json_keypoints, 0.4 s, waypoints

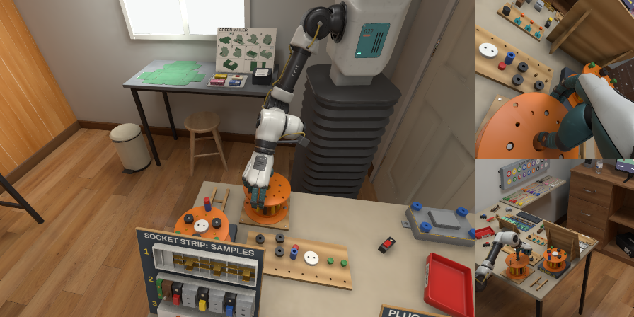R 488 -372 112, -1 -1 -100, 95 -31 -1, 56, tips 15 10 124, 24 82 125, 7 81 125, -10 43 56, -22 42 51. Base. Camera 978 -398 685, -76 -6 -65, -5 100 -4
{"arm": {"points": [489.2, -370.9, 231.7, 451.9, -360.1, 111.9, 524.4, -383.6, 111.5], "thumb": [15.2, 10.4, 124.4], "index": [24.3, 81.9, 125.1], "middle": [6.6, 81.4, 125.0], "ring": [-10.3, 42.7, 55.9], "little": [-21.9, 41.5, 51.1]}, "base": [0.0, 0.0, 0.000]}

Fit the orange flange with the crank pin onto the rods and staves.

{"arm": {"points": [488.6, -370.6, 222.5, 458.1, -362.0, 102.7, 516.8, -381.0, 102.3], "thumb": [16.7, 28.7, 122.3], "index": [23.5, 72.5, 124.2], "middle": [6.4, 72.1, 123.2], "ring": [-10.1, 42.2, 56.0], "little": [-21.2, 40.6, 52.0]}, "base": [0.0, 0.1, 0.000]}
